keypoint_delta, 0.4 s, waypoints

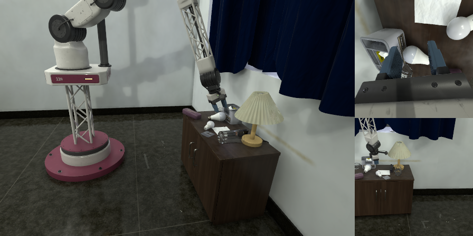R 269 392 1139, 41 91 0, -85 38 -35, 48. Camera 928, 2 38 92, 100 -4 0

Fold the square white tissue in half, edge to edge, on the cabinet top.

R496506483495502513495502513
